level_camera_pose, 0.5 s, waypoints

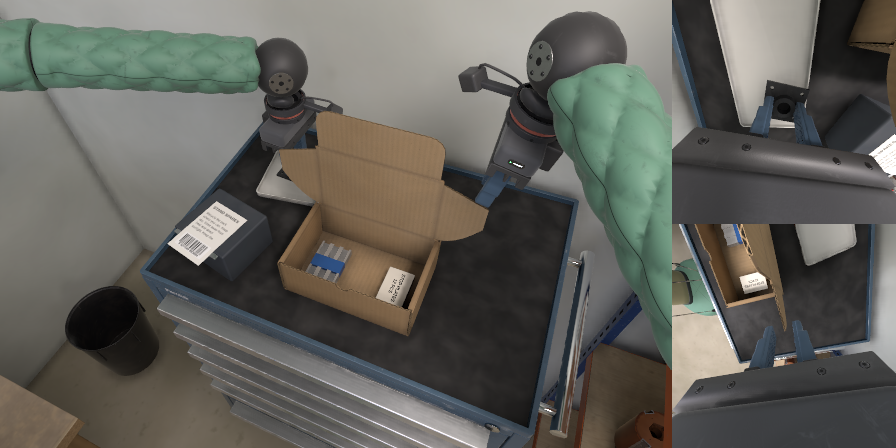R 183 481 439, -19 98 9, 41 0 91, 25. L -108 634 657, 0 100 1, -47 1 -88, 29. Base. Camera 705, -4 78 62, 100 5 0
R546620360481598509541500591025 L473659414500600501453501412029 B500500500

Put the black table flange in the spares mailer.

L458646393500600500454500411019
